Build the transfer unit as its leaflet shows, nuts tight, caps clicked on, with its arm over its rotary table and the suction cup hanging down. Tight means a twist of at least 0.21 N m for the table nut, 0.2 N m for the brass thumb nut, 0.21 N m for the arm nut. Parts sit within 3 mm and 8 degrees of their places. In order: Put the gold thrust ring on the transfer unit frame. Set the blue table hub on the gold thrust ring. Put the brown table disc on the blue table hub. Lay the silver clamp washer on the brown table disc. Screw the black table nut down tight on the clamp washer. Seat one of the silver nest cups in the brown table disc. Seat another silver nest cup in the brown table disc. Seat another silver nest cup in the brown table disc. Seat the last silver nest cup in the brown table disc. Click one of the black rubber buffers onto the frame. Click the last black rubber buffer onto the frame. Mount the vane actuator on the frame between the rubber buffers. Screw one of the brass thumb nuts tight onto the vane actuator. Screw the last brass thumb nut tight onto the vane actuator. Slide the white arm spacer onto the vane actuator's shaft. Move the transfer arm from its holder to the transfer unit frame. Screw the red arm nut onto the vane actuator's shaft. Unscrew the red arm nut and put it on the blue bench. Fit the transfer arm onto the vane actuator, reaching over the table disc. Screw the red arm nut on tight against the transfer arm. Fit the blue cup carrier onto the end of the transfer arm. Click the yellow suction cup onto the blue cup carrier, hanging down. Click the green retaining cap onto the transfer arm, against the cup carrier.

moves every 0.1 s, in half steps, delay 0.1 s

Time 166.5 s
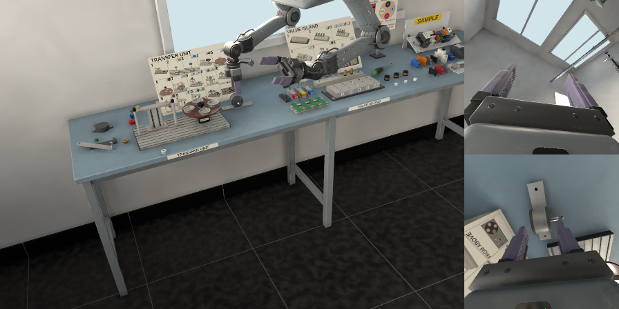C533 R484738765500600500526500403054e556662815 L519653624419472449538540417094e636660705

R497500499
hold
hold
hold
R499518503
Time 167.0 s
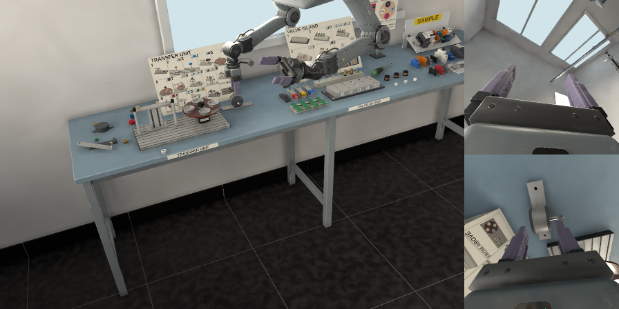C533 R483738765500600500526500403054e556662815 L519653624419472449538540417094e636660705

R497534504
R498538501
R498534501
R498526501
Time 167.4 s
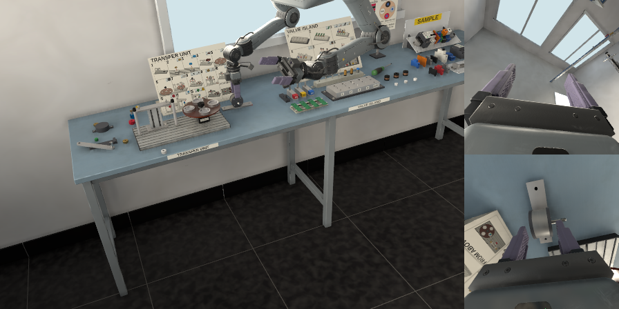C533 R483744765500600500526500403054e554663814 L519653624419472449539540417094e636660706

R500514500
R502506499
hold
hold
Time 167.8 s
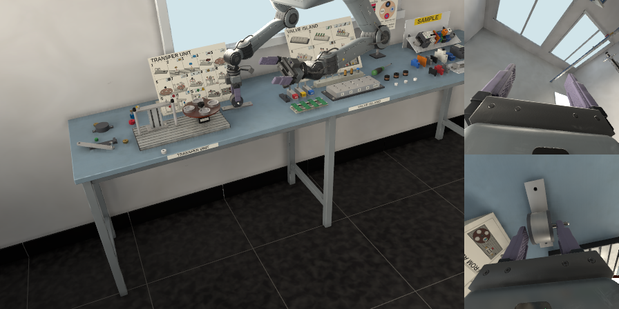C533 R483747765500600500526500403054e554663813 L519653624419472449539540417094e636660706

R498500501500500500460
R500500500500500500460
R500500500500500500460
hold
hold
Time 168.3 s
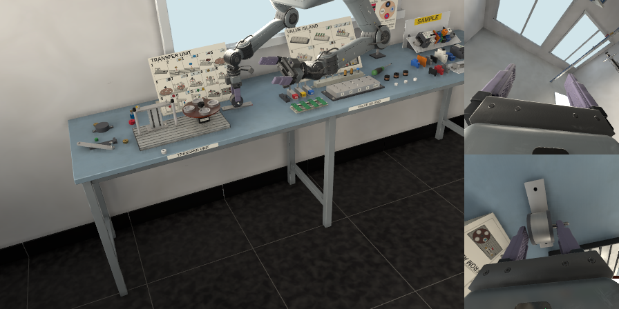C533 R483747765500600500526500403047e554663813 L519653624419472449538540417094e636660705

R500500500500500500460
R500500500500500500490
R500500500500500500490
R500500500500500500490
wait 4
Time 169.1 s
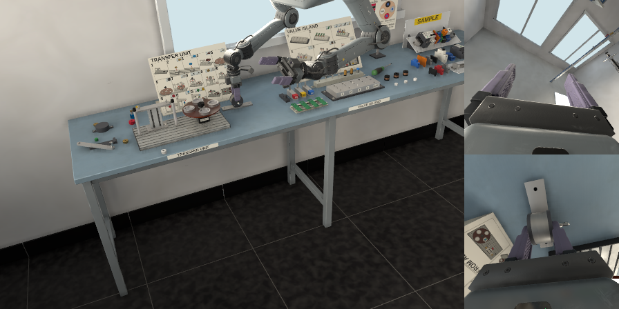C533 R483747765500600500526500403040e554663814 L519653624419472449538540417094e636660705

hold
R487474497501502502500
R471450496502504504500
R447438493501506506500
R426436490501510506500
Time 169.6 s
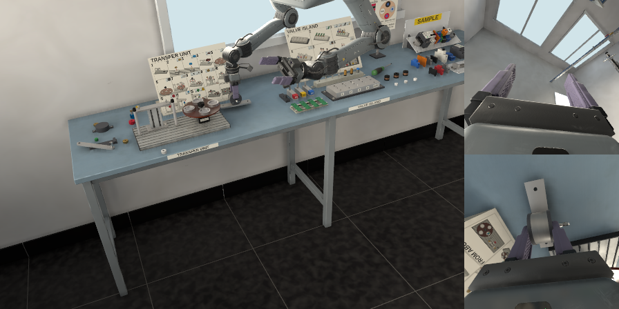C533 R479741765498600501524501403040e551664814 L519653624419472449538540417094e636660705

R415436486502512508500
R411438484503510510500
R411442482502508508500
R410446476501508506500
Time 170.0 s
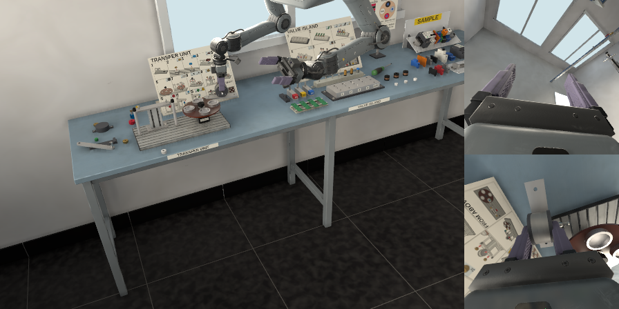C533 R461727762492600503516504401040e538670809 L519653624419472449539540417094e636660706

R411450469499506507500
R411452469499504507500
R412456463499504507500
R412460459499502507500
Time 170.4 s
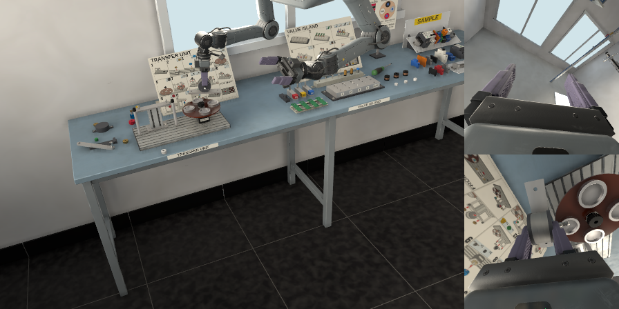C533 R441717755488599503512504401040e521673801 L519653624419472449539540417094e636660706

R411464455
R411468455500500504500
R410472453500498504500
R412474452502498504500
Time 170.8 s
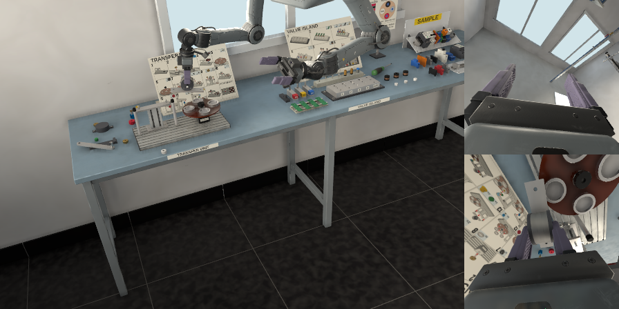C533 R422710745485599503511505401040e502672790 L519653624419472449539540417094e636660706

R411472451501496502500
R411472451503494501500
R412472450502490499500
R416472448500486496500
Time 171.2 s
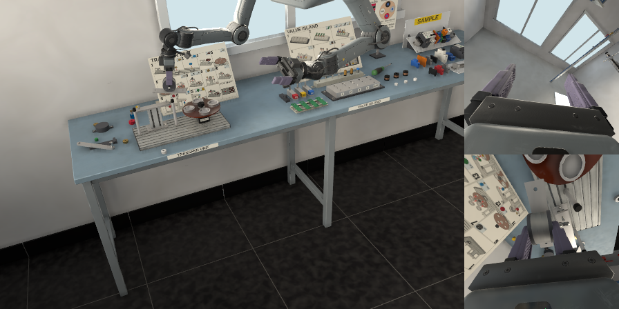C533 R402705734485599504515507401040e484665779 L519653624419472449539540417094e636660706

R425482444499484489500
R440494443497480486500
R466512445496480484500
R487526455496482484500
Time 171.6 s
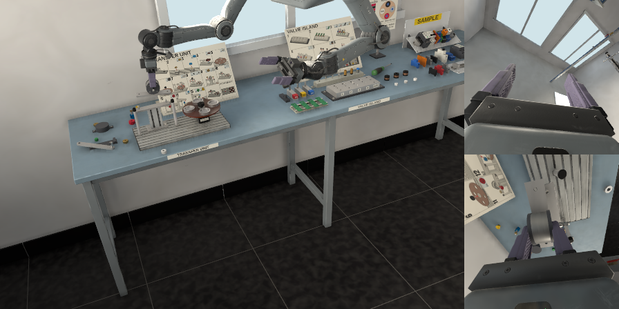C533 R387702722493600502528503404040e469652765 L519653624419472449539540417094e636660706

R498526474497488490500
R500516491498496496500
hold
R500500500
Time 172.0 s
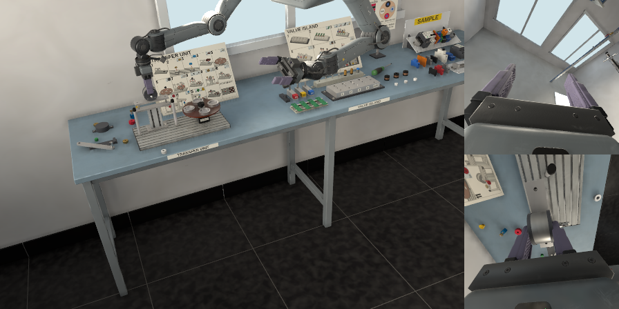C533 R386708718500600500535500406040e466648761 L519654624419472449539540417094e636660706

hold
hold
hold
R500502500
R501508502500498500500
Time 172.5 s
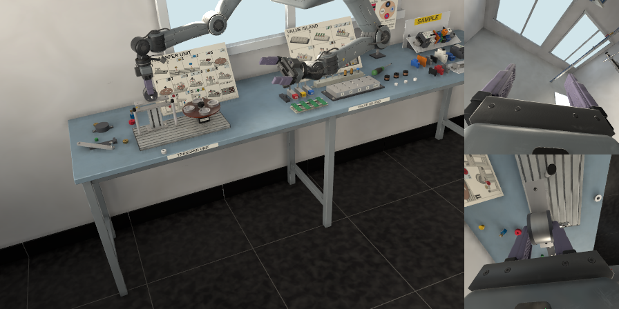C533 R386708718500600500535500406040e466648761 L519653624419472449539540417094e636660705

R501510502
R501508502
R500508500501500497500
R500510500
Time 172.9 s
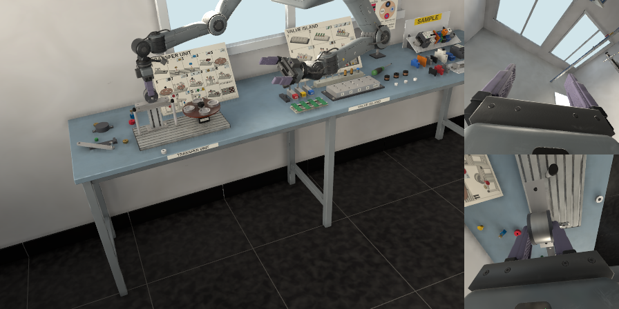C533 R387710718500600500536500407040e466648762 L519653624419472449538540417094e636660705

R500510500
R502508499
R502508499500500500500
R502508499
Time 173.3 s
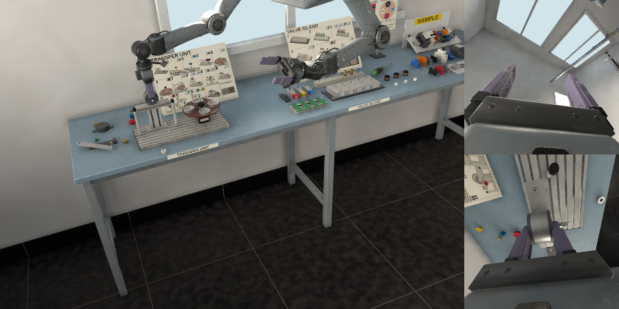C533 R387713718500600500535500406040e465647761 L519653624419472449538540417094e636660705

R500504500
R500500500
hold
hold
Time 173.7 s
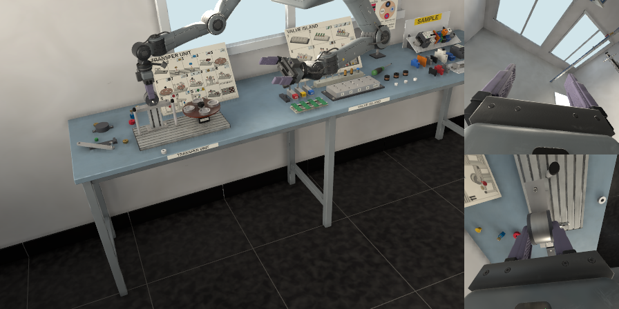C533 R386714718500600500535500406040e465647761 L519653624419472449538540417094e636660705

R502502499500500500512
hold
hold
hold
hold
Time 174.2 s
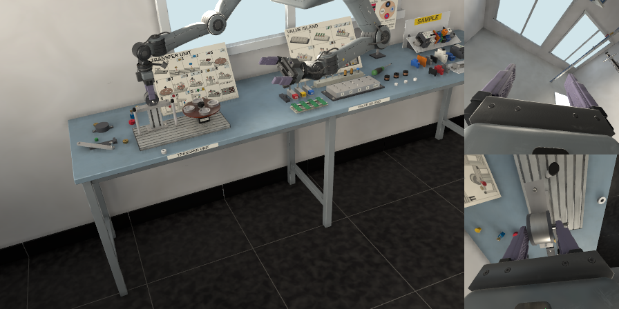C533 R387714718500600500535500406052e465647761 L519653624419472449539540417094e636660705

hold
R498480501
R498460501
R497454499498498501500
R500462500498494501500
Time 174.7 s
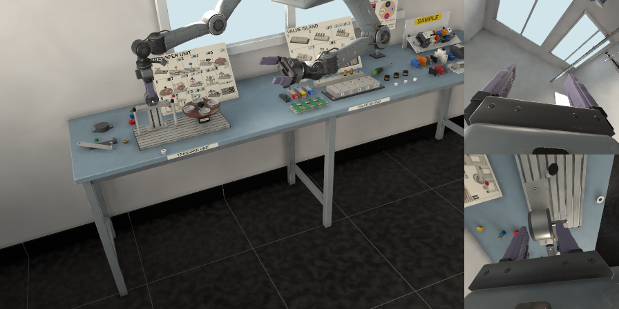C533 R386708718500600500536500407052e466648762 L519653624419472449538540417094e636660705

R498472501496488506500
R496482500494484510500
R498490501493488508500
R498494501496492504500
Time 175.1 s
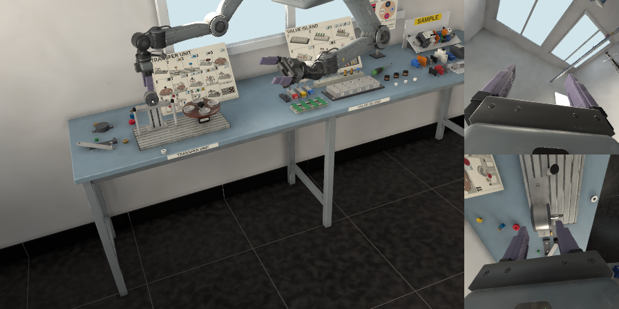C533 R386703718495600496544499410052e469651763 L519654624419472449538540417094e636660705

hold
hold
hold
B501499501
B506496504
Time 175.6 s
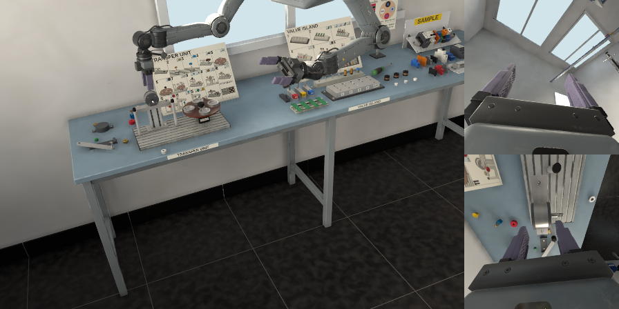C533 R386702718494600495546498411052e469652763 L519653624419472449539540417094e636660706

B515491510
B526484517
B536478523
B545474528
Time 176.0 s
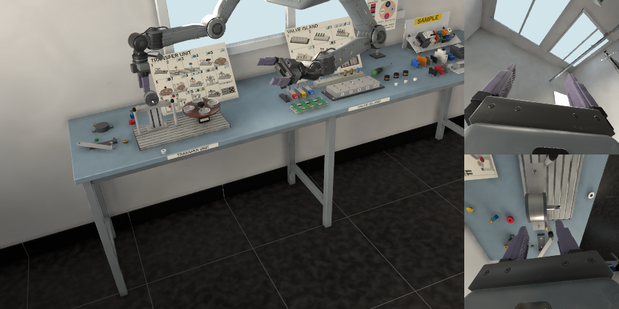C533 R378702711494600494550498413052e456652758 L514654622421472446542540418094e626660708

B550471532
B553469535
B554468536
B553469534
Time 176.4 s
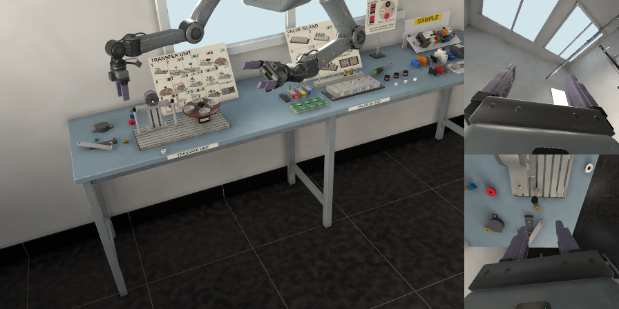C533 R356702689495600494558498419052e429651743 L501653614426472438550540423094e603660711

B549471531
B542475528
B534480523
B525485516
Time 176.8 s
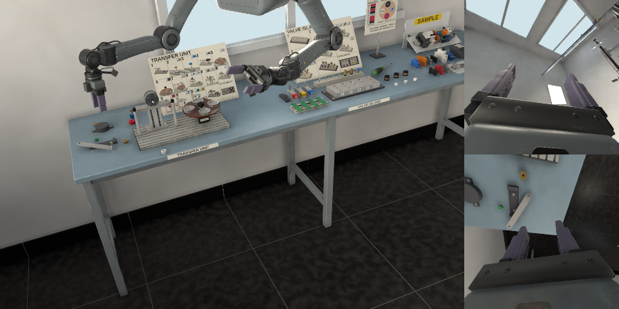C533 R338702667495600494565498424052e408651729 L490653606433472432556540428094e584660712

B514491509
hold
hold
hold
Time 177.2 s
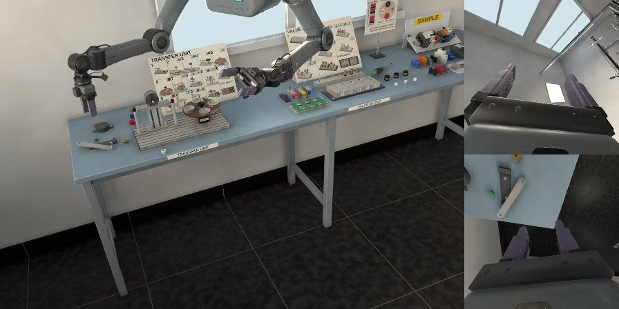C533 R334702661496600493567498426052e404651726 L487653604434472430558540429094e580660713

hold
hold
hold
R512532523498484501500
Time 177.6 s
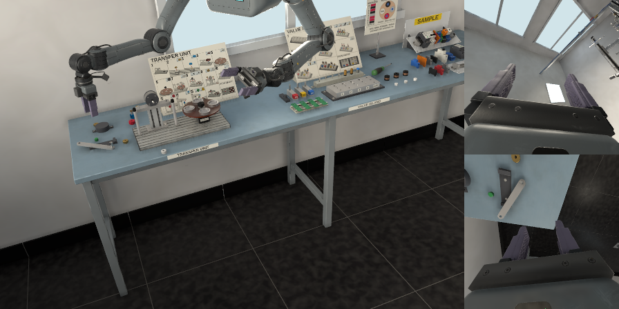C533 R335702662495600493567498426052e404652726 L487653604434472430558540429094e580660713

R522560545497470499489
R529572555497466499500
R526562547497468499500
R525558546499468498500
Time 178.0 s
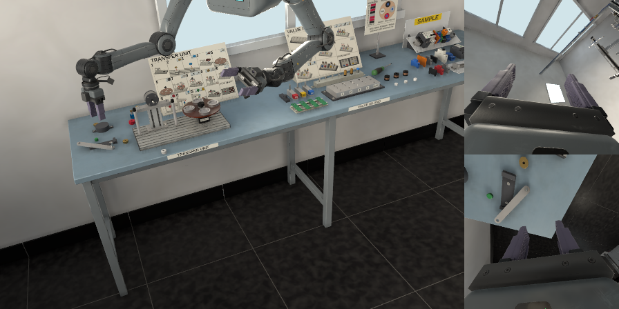C533 R339714671497600491581497441052e411660734 L487654604434472430558540429094e580660712

R528558547501466497500
R528562547503466496500
R525562546504466498500
R521564543504466500500
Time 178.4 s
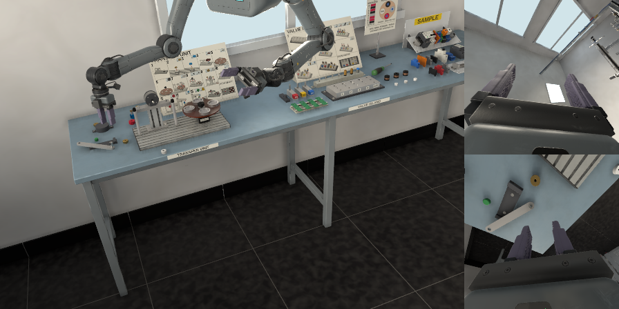C533 R345727681501600492593496464041e414664741 L487653604434472430558540429094e580660712

R521566541504468500500
R521566538505468502500
R521564537506468504500
R519554529506474504500
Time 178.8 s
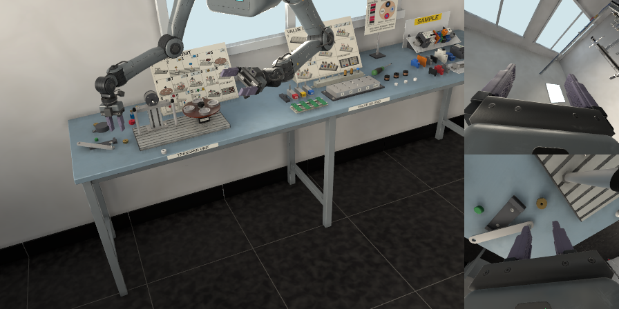C533 R350742689502600496599498488041e414666748 L487653604434472430558540429094e580660712

R512538521506482504500
R507524510504490503500
R503512505501496502500
R501504502500498500500
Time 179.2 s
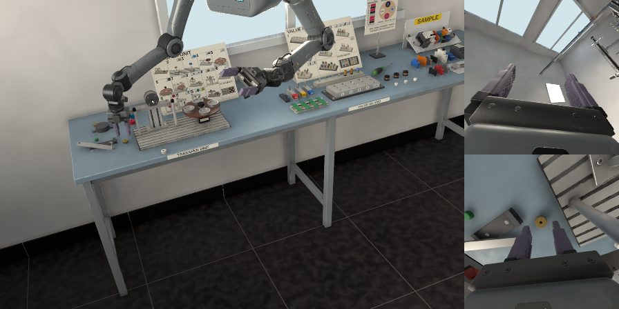C533 R352750693500600500600500500041e413666751 L487653604434472430558540429094e580660713

hold
hold
hold
hold
R503498501
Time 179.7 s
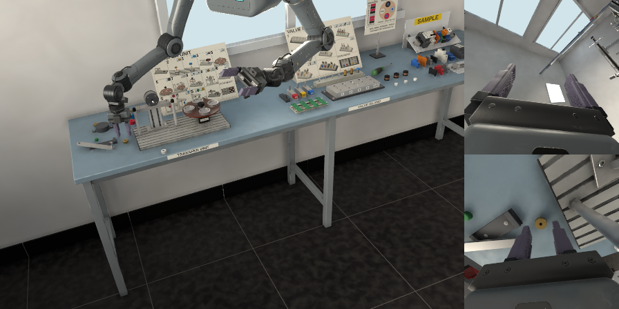C533 R352750694500600500600500501041e413666751 L487653604434472430558540429094e580660712

hold
hold
hold
R498518501
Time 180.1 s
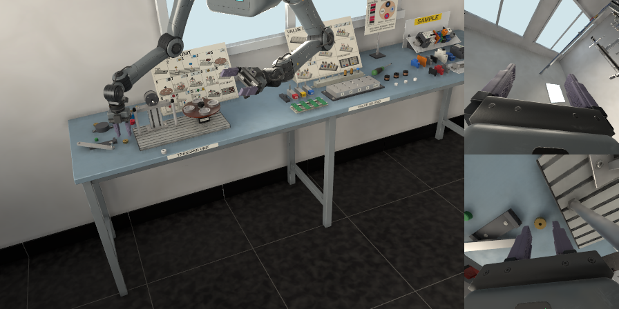C533 R352749694500600500600500501041e414666751 L487653604434472430558540429094e580660712

R496534502
R496536500
R497530499
R500522500
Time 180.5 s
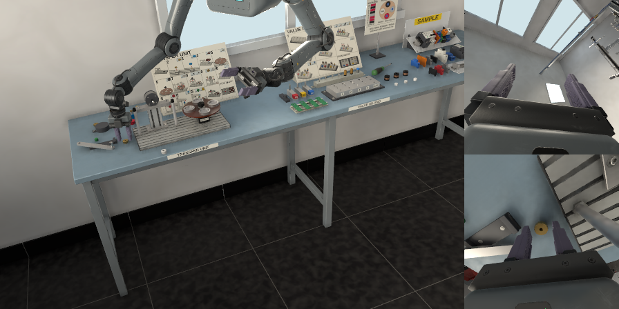C533 R352757694500600500600500501041e410664749 L487653604434472430558540429094e580660713

R500512500
hold
R498502501
R500502500500500500460
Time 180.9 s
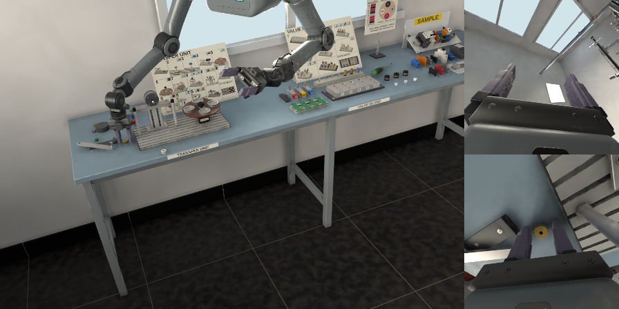C533 R352758694500600500600500501041e410664749 L487653604434472430558540429094e580660713

R500500500
hold
hold
hold
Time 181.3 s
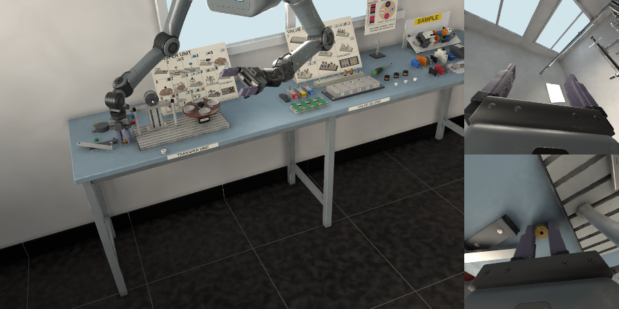C533 R352758694500600500600500501026e410664749 L487653604434472430558540429094e580660712

hold
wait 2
R500476500
R500452500
R500444500
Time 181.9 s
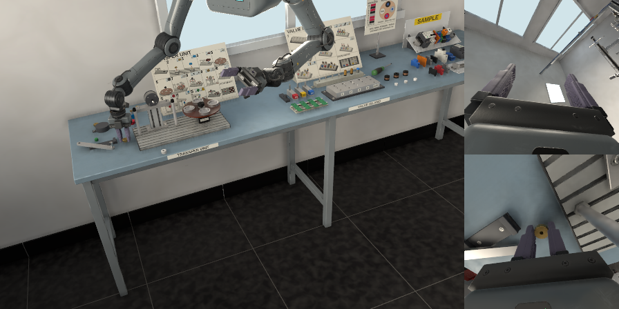C533 R352753694500600500600500501026e412665751 L487653604434472430558540429094e580660712

R500444500
R501446497
R500450496498498501500
R500458491496494506500
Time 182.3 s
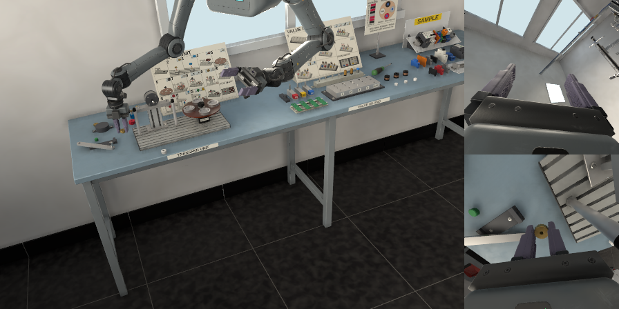C533 R352741693499600499600501501026e416667751 L487653604434472430558540429094e580660712

R503466483493490513500
R505474473487486520500
R507480470484482526500
R510482470484480526500
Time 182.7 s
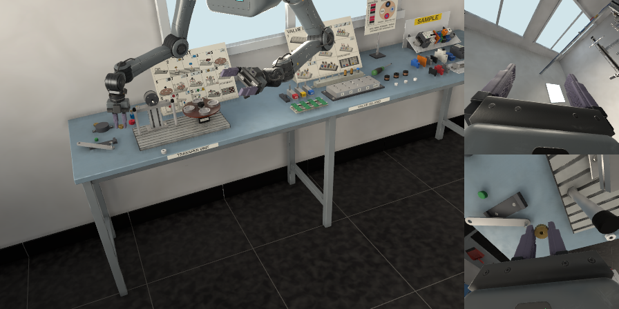C533 R353735688486598490598515511026e419669758 L487653604434472430558540429094e580660712

R513482473484480526500
R517480476481480525500
R521482480483478524500
R526482485486478525500
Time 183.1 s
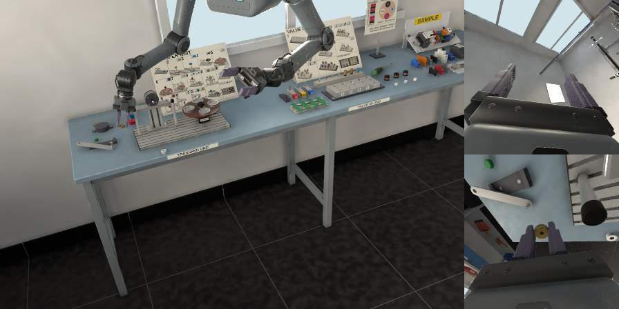C533 R357731683470592475591536523026e419669772 L487653604434472430558540429094e580660712

R529478486488478526500
R535476489494476523500
R543474492500474522500
R550468493508478521500
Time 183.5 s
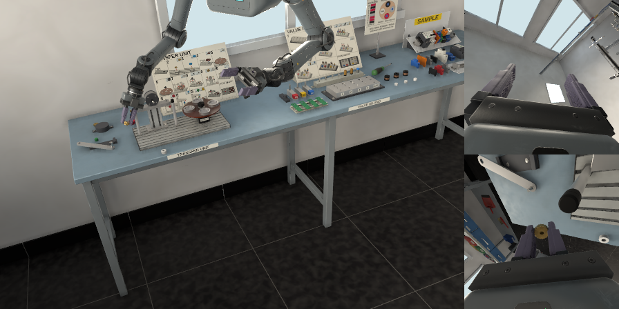C533 R365726680459584464577553536026e414665785 L487653604434472430558540429094e580660712

R555462497514482520500
R559454502521482516500
R562450512528484511500
R563448520530484505500
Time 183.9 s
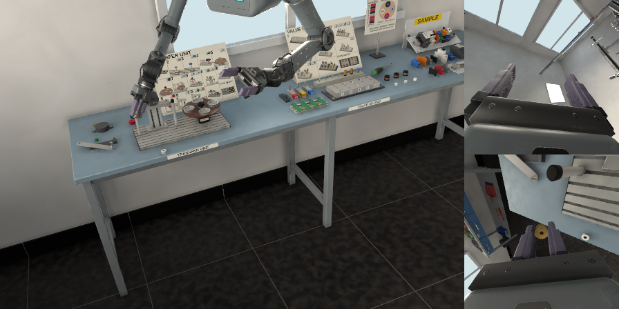C533 R378716681454584471564554554026e406660787 L487653604434472430558540429094e580660712

R562448530531484500500
R561450541532484493500
R558454554530484488500
R553466561528484484500e598532509
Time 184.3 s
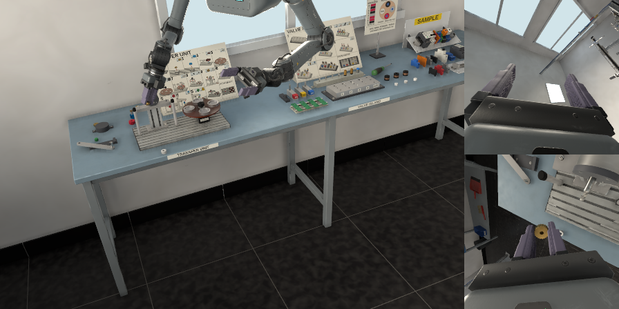C533 R391705690460591484557538573026e418666788 L487653604434472430558540429094e580660712

R544480565527484482500e596524508
R537498566522484478500e603520509
R533516566517482476500e610512510
R529528568515480477500e614504506
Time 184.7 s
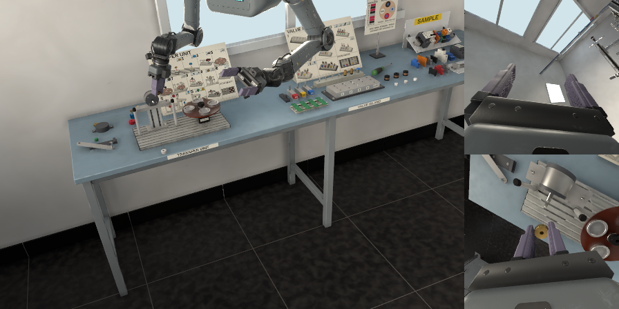C533 R400704704477597495551516585026e441670791 L487653604434472430558540429094e580660712

R524534571513478476500e614498497
R513534572510476475500
R504532572506478477500
R495538554503484483500
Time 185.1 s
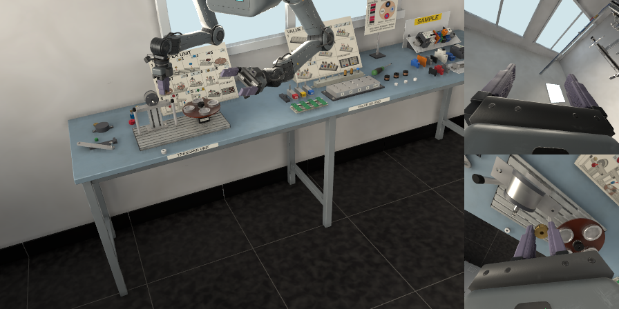C533 R404711720496600500537502593026e466669786 L487653604434472430558540429094e580660713

R491544531500492491500
R491534513501496497500
R496520504
R498510501
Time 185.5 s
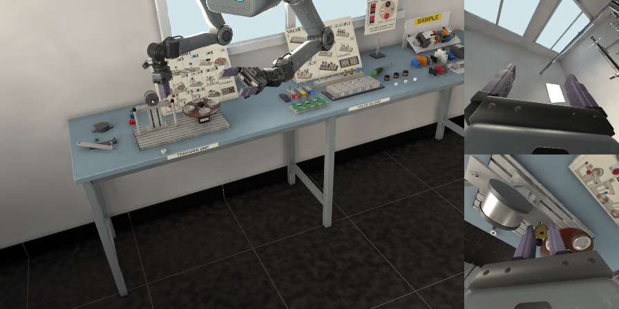C533 R402718724500600500533500594026e470668783 L487653604434472430558540429094e580660713

hold
hold
hold
R497502499
R497506499
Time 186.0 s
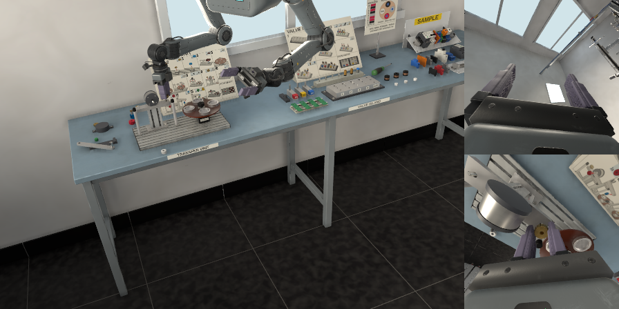C533 R402719724500600500533500594026e470668783 L487653604434472430558540429094e580660713

R497508499
R497510499
R498512501
R500512500
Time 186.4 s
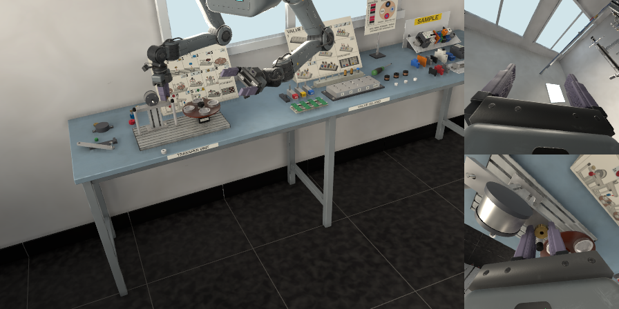C533 R401721724500600500533500594026e470669783 L487653604434472430558540429094e580660713

hold
R502502499
hold
hold
